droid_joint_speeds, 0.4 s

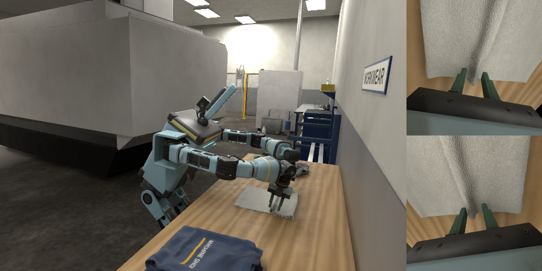R joints 117 17 -93 62 96 -93 -46, 596 -128 838, -20 -1 -98, 98 0 -20, 34. L joints 117 15 -93 60 97 -93 -45, 596 115 843, -20 0 -98, -98 0 20, 34. Torso joints 362. Base. Camera 744 -1387 1449, -39 90 -20, 91 40 2

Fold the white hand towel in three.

[0.09, 0.08, 0.04, 0.21, -0.04, -0.02, 0.13, 0.65, 0.09, 0.09, 0.03, 0.22, -0.04, -0.01, 0.14, 0.65, 0.000, 0.000, 0.000, 0.000]
